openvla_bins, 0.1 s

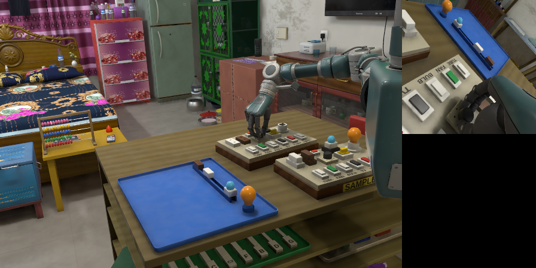R 215 -3 1352, 5 94 33, -72 26 -64, 18, tips 16 30 124, 23 62 125, 6 64 125, -10 43 56, -22 42 51. Base. Camera 528, -6 -94 -33

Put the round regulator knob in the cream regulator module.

128 128 128 128 128 128 50 129 127 128 128 130 128 128 129 128 128 128 128 128 128 128 128 128 128
